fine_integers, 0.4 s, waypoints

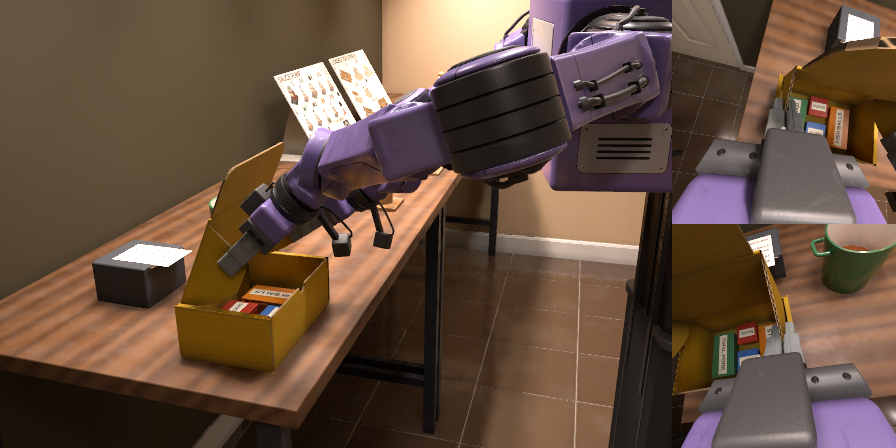R 502 3 132, 80 -18 -58, -23 -97 -2, 6. L 550 202 158, 70 -11 -70, -15 -99 2, 6. Base. Camera 277 1029 508, 14 -93 -33, -99 -14 -3
50198,270,13243,26926,-3359,13974,646,55002,20238,15790,28277,-1972,11810,617,0,0,0

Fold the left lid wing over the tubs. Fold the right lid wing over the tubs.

49273,216,11140,25287,-2562,16649,506,53596,20673,13596,26760,-2580,14428,546,-6,0,3
